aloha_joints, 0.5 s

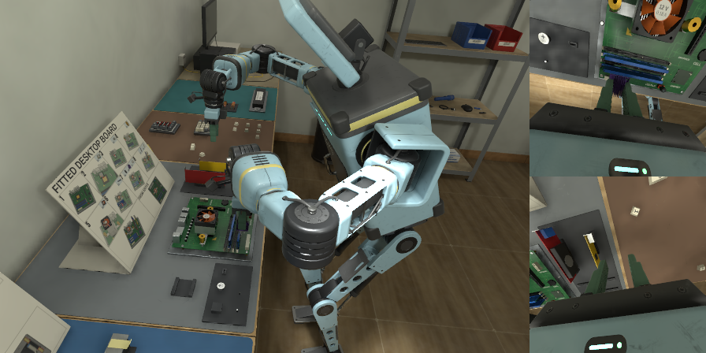R joints 122 55 -96 111 -87 88 -113, 473 -275 130, 0 0 -100, -21 -98 0, 36. L joints 118 44 -96 123 89 -86 -113, 406 169 97, -1 1 -100, -21 -98 -1, 17. Torso joints 416. Base. Camera 491 896 764, -15 -81 -57, -99 14 7
[2.052, 0.770, -1.681, 2.154, 1.547, -1.494, -1.975, 0.16, 2.136, 0.968, -1.684, 1.931, -1.512, 1.535, -1.974, 0.33, 0.416, 0.000, 0.000, 0.000]

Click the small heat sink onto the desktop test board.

[2.008, 0.391, -1.679, 2.007, 1.517, -1.477, -1.730, 0.00, 2.133, 0.967, -1.685, 1.931, -1.514, 1.532, -1.974, 0.33, 0.418, 0.000, 0.000, 0.000]
